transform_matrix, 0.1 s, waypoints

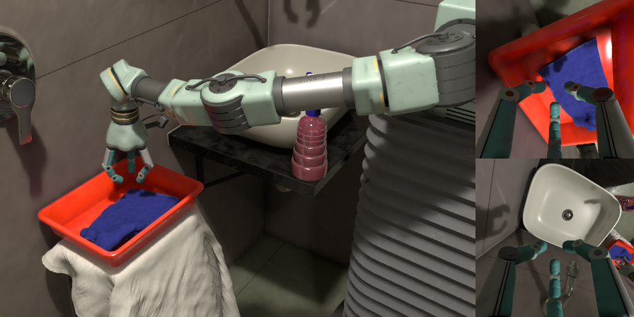R 592 -198 1166, 0 0 -100, 0 100 0, 30, tips 0 -23 147, 20 12 147, -20 12 147. L 656 391 773, 6 1 -100, -98 -21 -6, 36, tips 0 26 147, 22 -13 146, -23 -13 147. Camera -185 1056 1482, 52 -66 -54, -79 -61 -1
right matrix: -1.000 0.002 -0.002 0.592 0.002 1.000 -0.001 -0.198 0.002 -0.001 -1.000 1.166; gripper: 0.030; thumb: 0.000 -0.023 0.147; index: 0.020 0.012 0.147; middle: -0.020 0.012 0.147
left matrix: 0.212 -0.975 0.059 0.656 -0.977 -0.212 0.010 0.391 0.003 -0.059 -0.998 0.773; gripper: 0.036; thumb: 0.000 0.026 0.147; index: 0.022 -0.013 0.146; middle: -0.023 -0.013 0.147

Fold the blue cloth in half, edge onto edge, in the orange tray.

right matrix: -1.000 0.002 -0.001 0.591 0.002 1.000 0.000 -0.198 0.001 0.000 -1.000 1.166
left matrix: 0.204 -0.977 0.065 0.665 -0.979 -0.204 0.013 0.388 0.000 -0.066 -0.998 0.755
